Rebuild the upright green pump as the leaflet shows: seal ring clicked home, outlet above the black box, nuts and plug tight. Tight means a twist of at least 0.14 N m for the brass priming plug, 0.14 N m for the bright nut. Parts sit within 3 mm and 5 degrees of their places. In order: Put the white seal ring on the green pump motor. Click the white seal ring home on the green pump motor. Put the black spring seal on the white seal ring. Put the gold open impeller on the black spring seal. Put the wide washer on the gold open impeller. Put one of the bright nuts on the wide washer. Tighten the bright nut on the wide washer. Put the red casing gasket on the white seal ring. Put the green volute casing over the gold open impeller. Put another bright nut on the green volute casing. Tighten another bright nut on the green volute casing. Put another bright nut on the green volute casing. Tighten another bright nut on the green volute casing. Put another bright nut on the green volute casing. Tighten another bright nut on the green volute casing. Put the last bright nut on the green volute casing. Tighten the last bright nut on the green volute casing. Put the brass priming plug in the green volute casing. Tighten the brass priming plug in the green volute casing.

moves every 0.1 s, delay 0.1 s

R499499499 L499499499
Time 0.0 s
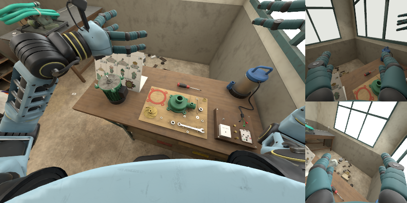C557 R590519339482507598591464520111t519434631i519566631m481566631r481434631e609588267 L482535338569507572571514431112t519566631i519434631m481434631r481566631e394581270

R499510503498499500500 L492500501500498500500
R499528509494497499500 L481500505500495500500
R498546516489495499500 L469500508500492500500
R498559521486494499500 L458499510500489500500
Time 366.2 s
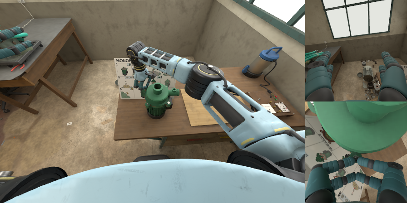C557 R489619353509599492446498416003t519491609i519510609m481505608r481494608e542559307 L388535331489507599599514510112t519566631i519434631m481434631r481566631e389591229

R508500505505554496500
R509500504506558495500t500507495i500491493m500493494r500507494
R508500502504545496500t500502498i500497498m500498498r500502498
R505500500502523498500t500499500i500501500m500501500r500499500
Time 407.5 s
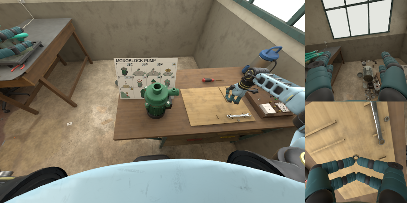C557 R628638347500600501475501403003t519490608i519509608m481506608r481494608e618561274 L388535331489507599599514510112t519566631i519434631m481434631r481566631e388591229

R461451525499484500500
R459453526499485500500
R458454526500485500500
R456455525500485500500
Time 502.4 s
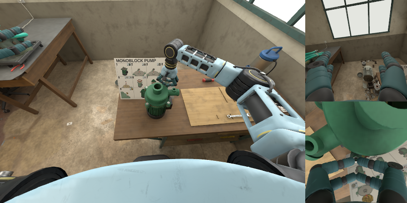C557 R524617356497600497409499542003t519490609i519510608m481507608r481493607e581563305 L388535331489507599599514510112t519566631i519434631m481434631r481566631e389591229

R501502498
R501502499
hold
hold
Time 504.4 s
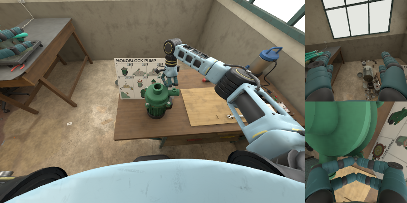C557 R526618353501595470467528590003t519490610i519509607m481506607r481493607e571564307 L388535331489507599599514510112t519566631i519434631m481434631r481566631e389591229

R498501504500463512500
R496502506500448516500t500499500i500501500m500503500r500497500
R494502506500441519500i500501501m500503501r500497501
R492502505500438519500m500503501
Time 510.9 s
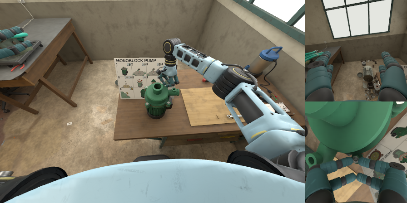C557 R525618355500595470427521565008t519487610i519512608m481508607r481492607e568563308 L388535331489507599599514510112t519566631i519434631m481434631r481566631e389591229

R492501504499441518500t500506499i500496501m500497502r500503502
R494501502500456514500m500497502r500503502
Rt500505499i500496500r500504501e494495502
Rt500501499i500499500m500501500r500499500
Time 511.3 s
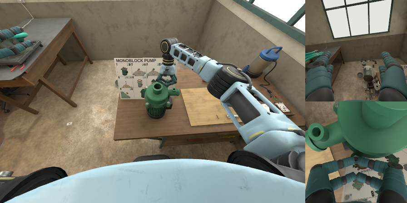C557 R523618356501595470402507519003t519490610i519509609m481507609r481493609e564563308 L388535331489507599599514510112t519566631i519434631m481434631r481566631e389591229

R501501499500499500500t500507493i500490492m500491492r500509492
R504501498500518494500t500513488i500482483m500483483r500517483
R507500497501534489500t500517483i500478475m500479476r500521476
R507500497501534489500m500481479r500519478
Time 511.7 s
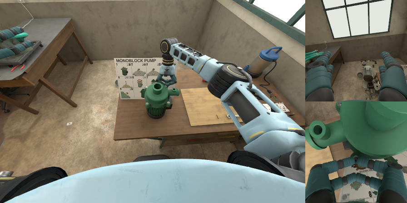C557 R523619356501595470405510530002t519490609i519509608m481504606r481495607e565562308 L388535331489507599599514510112t519566631i519434631m481434631r481566631e389591229

Ri500478476m500481480r500519479
hold
R502500499500504499500
hold
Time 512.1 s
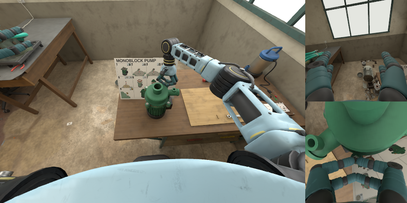C557 R524619355501595470413516547002t519490610i519509608m481504606r481495606e567562308 L388535331489507599599514510112t519566631i519434631m481434631r481566631e389591229

R501500499
R502500499500503499500t500517484i500479479m500483482r500518481
R504499497500519494500t500515486i500481482m500485485r500516484
R506499495500538488500t500514488i500483485m500486488r500514487
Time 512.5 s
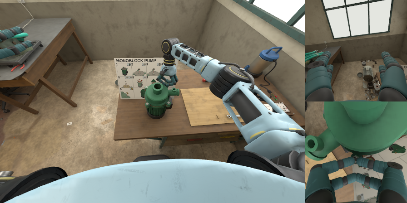C557 R524619355501595470416517552002t519490610i519509608m481504606r481495606e567562308 L388535331489507599599514510112t519566631i519434631m481434631r481566631e389591229

R507498493501552484500t500515486i500481483m500484485r500516484
R507498491501556483500t500513489i500484487m500487488r500514488
R505498492501542487500t500505496i500494496m500495496r500505496
R503498495500522493500t500499500i500501501m500501500r500499500
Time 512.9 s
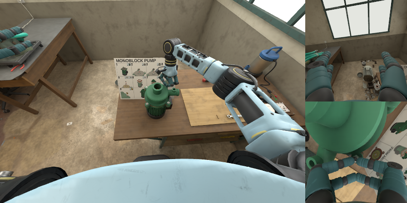C557 R526618353500595470454527585002t519489610i519508607m481505606r481495607e570564307 L388535331489507599599514510112t519566631i519434631m481434631r481566631e389591229

R500500499500492502500t500497500i500503501m500503500r500497500e496497502
R498501503500466510500r500498499
R496502505500449516500t500499500m500501499
R494502506499441519500i500502500
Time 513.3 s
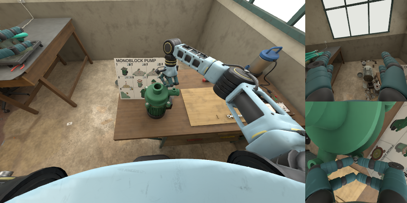C557 R526618354501595470447526581007t519487610i519510608m481508607r481492607e570563307 L388535331489507599599514510112t519566631i519434631m481434631r481566631e389591229

R493502505499438519500i500501500
R492501504500440518500t500506499i500496501m500498503r500503503
R494500502500456514500i500496501
Rt500500499i500496501m500497502r500503502
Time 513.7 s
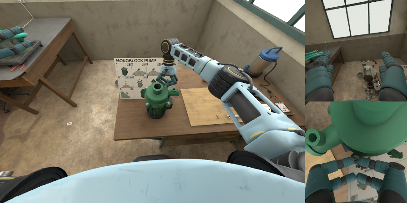C557 R523619356501595470404509525003t519490610i519510609m481507609r481493609e565563308 L388535331489507599599514510112t519566631i519434631m481434631r481566631e389591229

R499501499t500503497i500497498m500497498r500503498
R501501499500500500500t500504497i500496497r500503496
R504500498501518494500t500506497i500495496m500495496r500505495e504498500
R507500497501537488500m500495496e507498500
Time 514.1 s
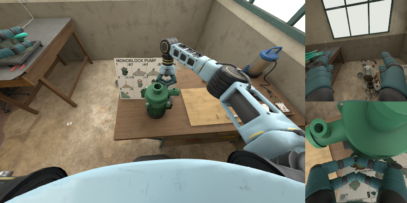C557 R523619356501595470402507521003t519490609i519509609m481506608r481494608e564563308 L388535331489507599599514510112t519566631i519434631m481434631r481566631e389591229

R509499495501552484500i500494496r500506496
R509499493501559482500t500506496i500493495m500494496
R509498492501562481500t500507495m500494495r500507495
R507498491501560481500t500506496i500494496m500495496r500505496
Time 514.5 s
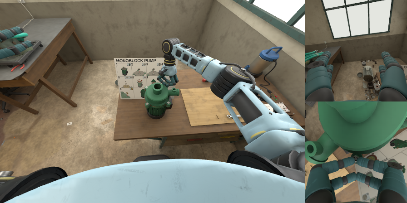C557 R525618354501595470433523571003t519490610i519509608m481506608r481494608e569563308 L388535331489507599599514510112t519566631i519434631m481434631r481566631e389591229

R505498492500545486500t500502499i500498499m500498499r500502499
R502499495500523493500t500499500i500501501m500501500r500499500
R500500499500492502500t500497500i500504501m500503500r500497500
R498501503500466510500
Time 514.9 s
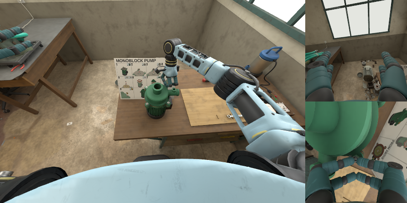C557 R526618353500595470465528589003t519489610i519509608m481507608r481493609e571564307 L388535331489507599599514510112t519566631i519434631m481434631r481566631e389591229

R496502505499449516500
R494502506499441519500t500500499i500501500m500503500r500497500e484494503
R492502505499438520500r500497500
R492501504500441519500t500506499i500496501m500496501r500504501
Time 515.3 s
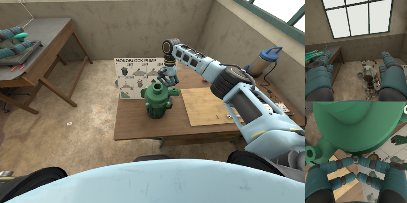C557 R525619355501595469421519559009t519487610i519512608m481510608r481490608e568563308 L388535331489507599599514510112t519566631i519434631m481434631r481566631e389591229

R494500502500457514500m500496501r500504501
R497499500501475508500t500501500i500496501m500496501r500505501
Rt500503497i500496497m500497497r500503497
R501501499501499500500r500503496
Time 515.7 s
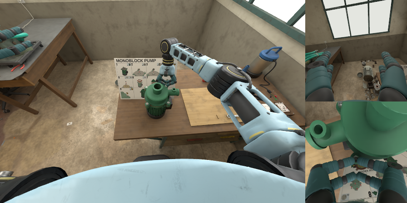C557 R523619356500595470402506518003t519490610i519509609m481507609r481493610e564562308 L388535331489507599599514510112t519566631i519434631m481434631r481566631e389591229

R504501498500518494500t500505497i500495497m500495496r500505496
R507500497500537488500i500495497r500505497
R509499495500552484500t500506497i500494497m500495497r500505497
R510498494501559481500i500493496m500494496r500506496e513501498
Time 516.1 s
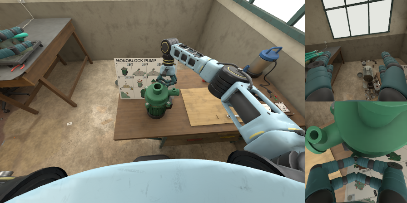C557 R524619356501595470408513538003t519490610i519509608m481506608r481494608e565563308 L388535331489507599599514510112t519566631i519434631m481434631r481566631e389591229

R509498492501562480500e514501498
R507498491501560481500i500495497m500495497r500505497e513501498
R505498492500545486500t500502499i500498499m500498499r500502499
R503499495500523493500t500499500i500501500m500501500r500499500
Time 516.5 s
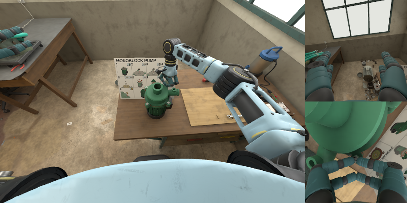C557 R526618353501595470459528587003t519490610i519509608m481506608r481494608e570563307 L388535331489507599599514510112t519566631i519434631m481434631r481566631e389591229

R500500499500492503500t500497500i500503501m500503500r500497500
R498502503500466511500
R496502505500449516500t500499500
R494502506500441518500i500502500
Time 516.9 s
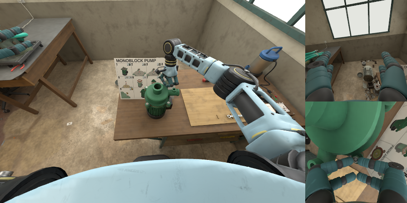C557 R526618354500595470447526581007t519487610i519511608m481508608r481492608e570563307 L388535331489507599599514510112t519566631i519434631m481434631r481566631e389591229

R493501505500438519500
R492501504500440519500t500506499i500496501m500496501r500504501
R494500502500456514500
R497500500t500501499m500496501
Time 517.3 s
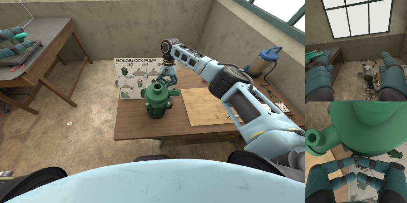C557 R523619356500595470404508525003t519490610i519510609m481507609r481493609e565563308 L388535331489507599599514510112t519566631i519434631m481434631r481566631e389591229

Rt500503497i500497497m500497497r500503497
R501501499500500500500t500504496i500496496m500496496r500504495
R504501498500518494500t500506497i500495496m500495495r500506495e502497500
R507500497500537488500t500506497m500495496
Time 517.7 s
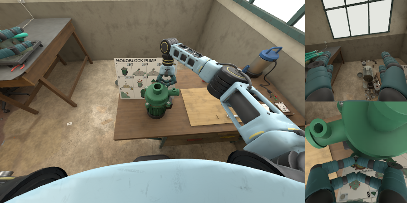C557 R523619356501595470402506518003t519490609i519509608m481506608r481494609e565563308 L388535331489507599599514510112t519566631i519434631m481434631r481566631e389591229

R509499495501552484500i500494496m500494496r500506496
R509499494501559481500t500506496i500493496r500507496
R509498492501562481500
R507498491500560481500t500506496i500494497r500506496
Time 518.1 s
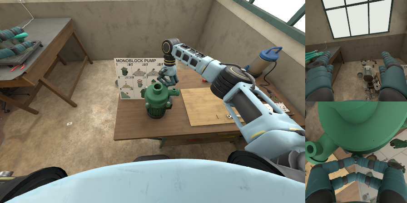C557 R525619354501595470433523571002t519490610i519509608m481506608r481495609e568563308 L388535331489507599599514510112t519566631i519434631m481434631r481566631e389591229

R505498492500545486500t500502498i500498499m500498498r500502498
Rt500499500i500501501m500501500r500499500
R502499497500512496500t500497500i500504501m500503500r500496500
R501500498t500497500
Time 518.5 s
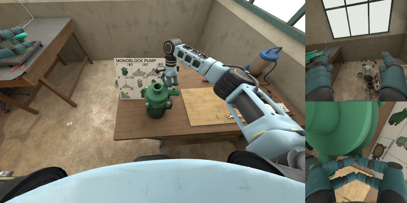C557 R526618353501595470466529590003t519489610i519509608m481507609r481493609e571564307 L388535331489507599599514510112t519566631i519434631m481434631r481566631e389591229

Rt500498500i500503500
Rt500500499i500501500m500503500r500497500
Rm500503500r500497500
hold
R501499499500497501500
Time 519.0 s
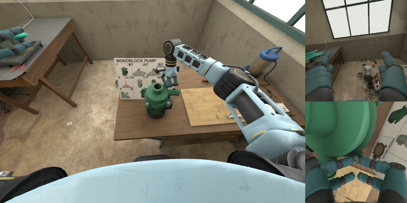C557 R526618353501595470469529591008t519487610i519512608m481510609r481489609e571564307 L388535331489507599599514510112t519566631i519434631m481434631r481566631e389591229

R500500501500481506500e496496502
R498501504500462512500i500500501
R496502506500447517500m500501501
R494501506500441519500
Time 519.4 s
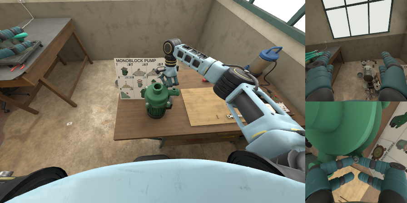C557 R526618353501595470453527584008t519487609i519512609m481512609r481488609e570563307 L388535331489507599599514510112t519566631i519434631m481434631r481566631e389591229

R492501505500438520500
R492501503500440519500t500505500i500495500m500495500r500505500
R494501502500456514500
Rt500505500i500495500m500495500r500505500
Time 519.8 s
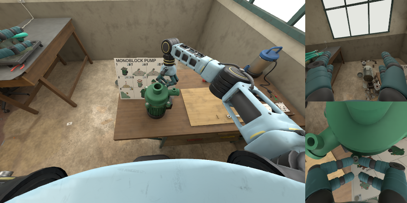C557 R524619355500595470408512537007t519488609i519512609m481511609r481489609e566563308 L388535331489507599599514510112t519566631i519434631m481434631r481566631e389591229

Rt500500499i500501500m500495500r500505500
R501501499500499500500t500507494i500490492m500491493r500508493
R504501498500518494500t500513487i500482482m500484483r500516483e503498500
R507500497500537488500t500518483i500477474m500479474r500521475
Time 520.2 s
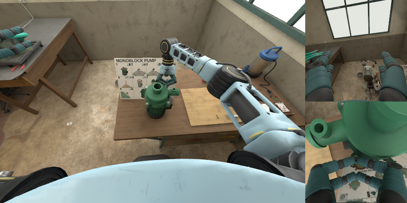C557 R523619356501595470402506517003t519490609i519509609m481505609r481494608e565563308 L388535331489507599599514510112t519566631i519434631m481434631r481566631e389591229

R509499495501553483500m500481477r500519478
R510499493501560481500i500477475
R509498492501562481500t500518482i500477476m500481479r500519480
R507498491501560481500t500515487i500481483m500485485r500515486
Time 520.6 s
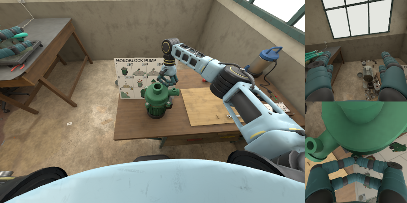C557 R525619355501595470421519559002t519490610i519508608m481505607r481496606e568563308 L388535331489507599599514510112t519566631i519434631m481434631r481566631e389591229

R505498492500544486500t500506496i500493496m500494496r500506496
R503499495500522493500t500499500i500502501m500501500r500499500
R500500499500492502500t500497500i500504501m500503500r500497500e497496501
R498501503500466510500m500502499r500498499
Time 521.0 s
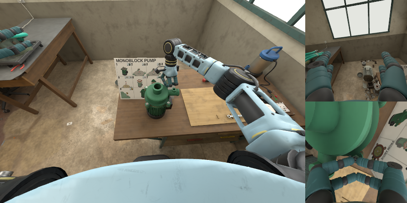C557 R526618353500595470465528589003t519489610i519508607m481506608r481494607e571564307 L388535331489507599599514510112t519566631i519434631m481434631r481566631e389591229

R496502505500449516500t500498500
R494502506499441519500
R493502505499438520500t500501499m500503501r500497501
R492501504500440519500t500506499i500496501m500497502r500502503
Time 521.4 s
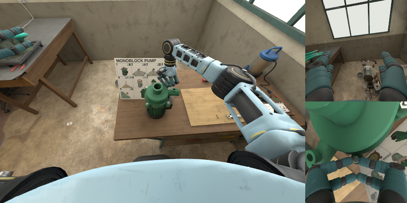C557 R525619355501595470427521565008t519487610i519512608m481508607r481492606e568563308 L388535331489507599599514510112t519566631i519434631m481434631r481566631e389591229

R494500502500456514500m500497502
Rt500501500i500496501
Rt500503497i500496497m500497498r500503498
R501501499501500500500t500504496m500497496r500503496
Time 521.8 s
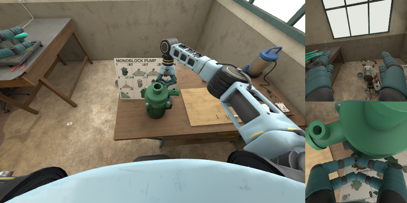C557 R523619356500595470402506518003t519490610i519509609m481507609r481493610e564563308 L388535331489507599599514510112t519566631i519434631m481434631r481566631e389591229

R504501498501518494500t500506497i500495496m500495496r500505496
R507500497501537488500t500506497e507499500
R509499495500552484500i500494496m500495496r500505496e511499499
R509499493501560481500t500506496i500493496m500494496r500506496
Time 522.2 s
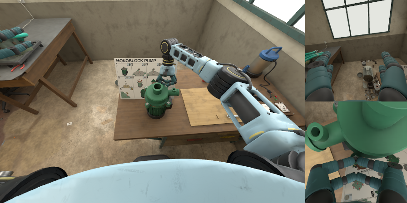C557 R523619356501595470406511531003t519490610i519509608m481506608r481494608e565563308 L388535331489507599599514510112t519566631i519434631m481434631r481566631e389591229

R509498492501563481500
R507498491501561481500t500506496i500494497m500495497r500505497
R505498492500545486500t500502499i500498499m500498499r500502499
R503499495500523493500t500499500i500501500m500501500r500499500
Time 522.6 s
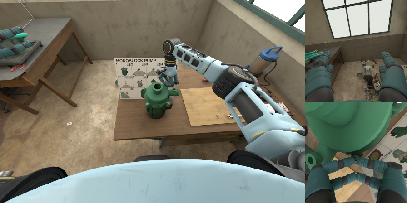C557 R526618354501596470454527585002t519490610i519509608m481506608r481494608e570563307 L388535331489507599599514510112t519566631i519434631m481434631r481566631e389591229

R500500499500492502500t500497500i500504501m500503500r500497500
R498501503500466510500
R496502505499449516500
R494502506499441519500t500500499i500501500m500503500r500497500
